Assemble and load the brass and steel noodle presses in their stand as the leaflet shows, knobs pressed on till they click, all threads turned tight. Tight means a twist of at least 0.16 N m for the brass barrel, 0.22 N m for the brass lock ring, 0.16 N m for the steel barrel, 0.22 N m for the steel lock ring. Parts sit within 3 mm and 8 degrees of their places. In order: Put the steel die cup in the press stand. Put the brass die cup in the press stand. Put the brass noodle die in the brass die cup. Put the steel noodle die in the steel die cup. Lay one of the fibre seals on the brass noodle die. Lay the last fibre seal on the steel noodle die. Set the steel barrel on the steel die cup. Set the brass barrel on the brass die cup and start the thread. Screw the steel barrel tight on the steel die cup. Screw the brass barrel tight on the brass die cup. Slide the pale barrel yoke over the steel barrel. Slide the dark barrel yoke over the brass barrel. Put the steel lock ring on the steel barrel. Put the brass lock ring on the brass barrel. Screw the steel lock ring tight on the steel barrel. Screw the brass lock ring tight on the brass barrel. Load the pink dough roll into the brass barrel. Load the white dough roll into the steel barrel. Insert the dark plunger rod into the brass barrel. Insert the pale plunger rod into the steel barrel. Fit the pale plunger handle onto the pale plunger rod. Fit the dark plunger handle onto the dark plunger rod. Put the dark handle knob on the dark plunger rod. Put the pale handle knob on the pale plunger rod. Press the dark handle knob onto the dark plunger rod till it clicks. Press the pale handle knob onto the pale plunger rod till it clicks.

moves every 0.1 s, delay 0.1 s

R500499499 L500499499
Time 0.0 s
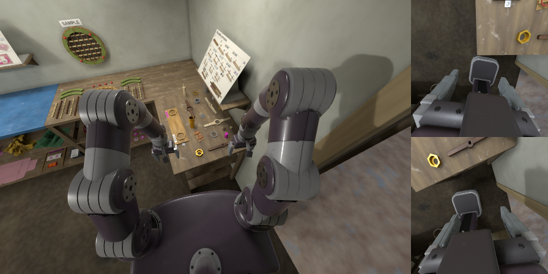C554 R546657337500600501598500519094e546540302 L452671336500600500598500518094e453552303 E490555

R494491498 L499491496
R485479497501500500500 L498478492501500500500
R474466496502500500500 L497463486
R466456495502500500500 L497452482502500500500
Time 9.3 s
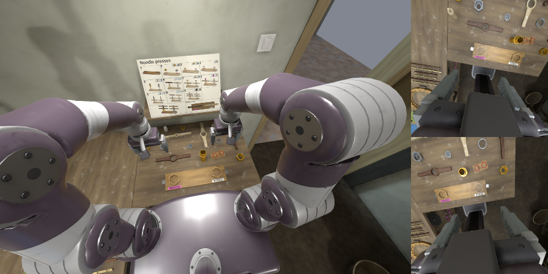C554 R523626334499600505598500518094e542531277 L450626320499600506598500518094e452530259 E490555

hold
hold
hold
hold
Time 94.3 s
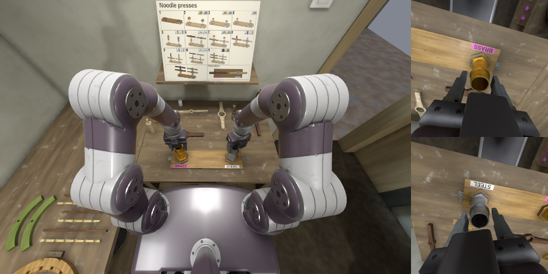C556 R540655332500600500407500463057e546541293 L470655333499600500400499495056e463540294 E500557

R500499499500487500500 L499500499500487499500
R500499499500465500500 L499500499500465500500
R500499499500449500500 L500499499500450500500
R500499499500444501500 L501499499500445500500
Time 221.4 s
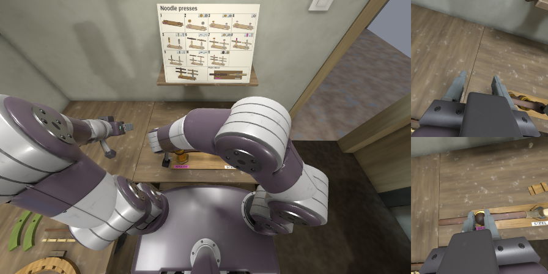C556 R471630333496581558600499507023e521541276 L414621340494576565599500510060e453530265 E500557

R501507499
hold
hold
R502500500
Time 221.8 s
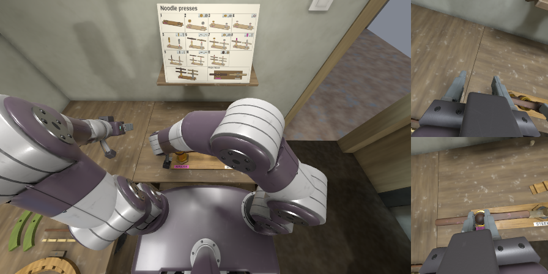C556 R471633333496581558600500507023e520542277 L414621340494576565599500510060e453530265 E500557

hold
R501499500500500500514 L501498499
L501492498497498500500
R501498499 L501489495493496499500
R501491499 L501505490488492498500
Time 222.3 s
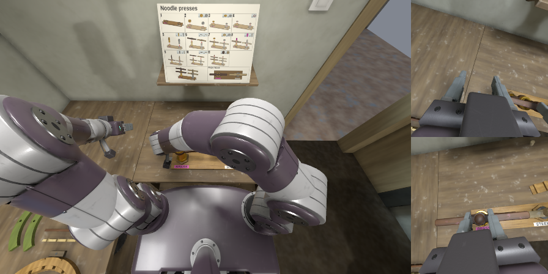C556 R471633333496581558600500507037e520542277 L414619339493577564599500511060e453530264 E500557

R501482499 L501525488483488497492
R500477499 L501534494480485495500
R499477498 L501534502479484494500
R502476500 L500530516483485495500
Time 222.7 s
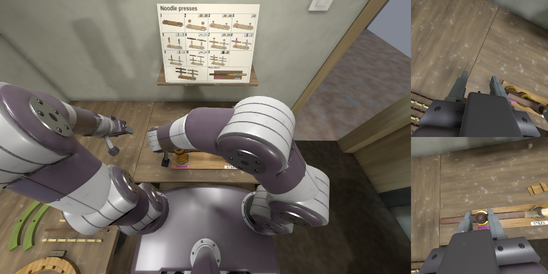C556 R471627333496581558600500507037e522539275 L414627336489590543596499527052e450529270 E500557

R507472504 L499523533490487497500
R517480515498501500500 L499515542505492503500
R528496527496501500503 L497508544523498511500
R535512535494501500500 L497501540534502515500
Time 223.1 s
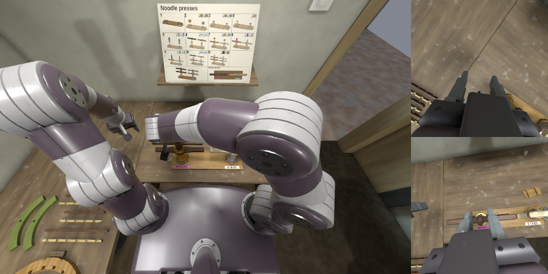C556 R474617335496582557600500507037e528536274 L413638348486595529590500544052e444534288 E500557

R539523539492501499500 L497497536537503517500
R540530540491501499500 L498496528534502515500e494518522
R539534541491501500500e499509537 L496496517528501512500e492521522
R538534540492502500500 L497497503523502510500e488520519
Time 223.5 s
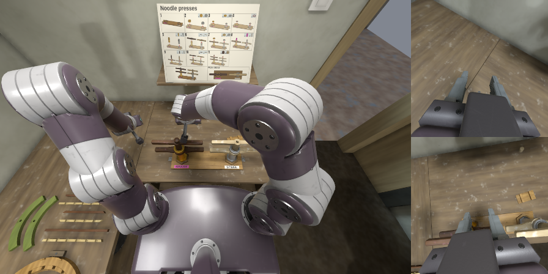C556 R489625352497588547600500506040e530537283 L411638364469566569591500541052e442539296 E500557

R538534539493502499500 L499496491520505509500
R539534539495501499500 L504499473517511507500
R539533540497501500500e504512523 L509500453514519504500e456521484
R538533540 L515502441510525502500
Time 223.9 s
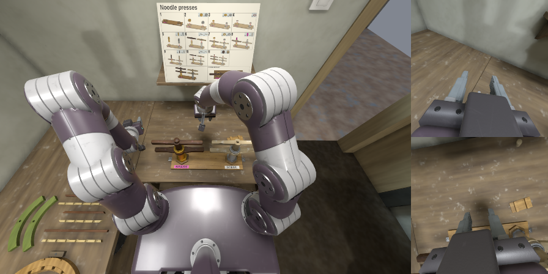C556 R504640369499593537600500504040e530544300 L411638361471540587595500532052e434547301 E500557

R537533541501502500500e506516523 L520503437508528501500e445518449
R538534543504502500500 L529504439508531499500
R538534543506501500500 L540505444509532499500
R539534544509501500500 L552507453510533498500
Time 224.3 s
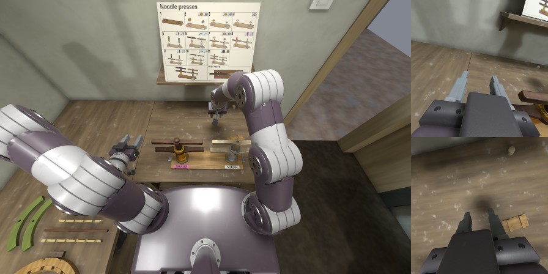C556 R519653388499593537600500502040e535555317 L421640336507528596600499493052e413555282 E500557

R538532544511501500500 L561508467512532496500
R539532544512501499500 L564509478512529495500
R539532544513502499500 L561508487510524495500
R538529544513502500500 L551506497507518496500
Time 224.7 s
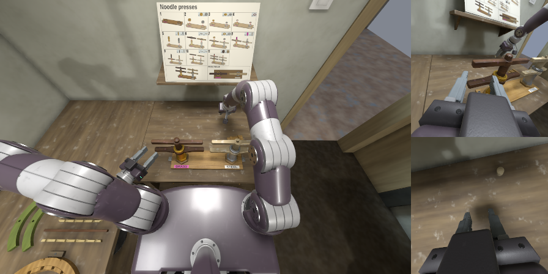C556 R533665405500588547600500501040e542570329 L441643322546514588589499454052e399570276 E500557

R537526543512501500500 L538503506504511498500
R533517539509500500500 L526501511502505499500
R528509531507500500500 L518501513
R519496520 L510500509
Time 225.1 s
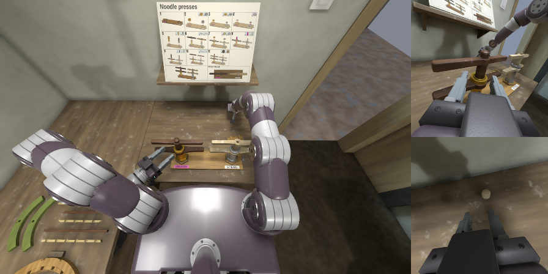C556 R549678424501579562600499499040e550587337 L462645323566503575576499434052e402580291 E500557

R509483509502500501500 L503499503
R503481504
R500491505502500500500
R500499505 L500500500
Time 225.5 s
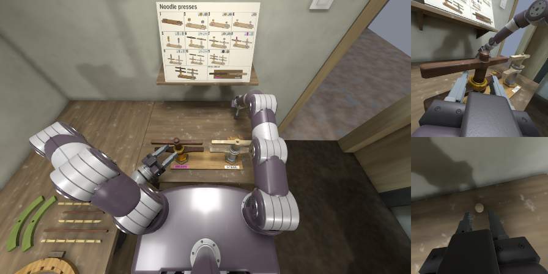C556 R554674430501577564600500498040e553588338 L464645326566503575576500434052e405580296 E500557

R500501502
hold
hold
hold
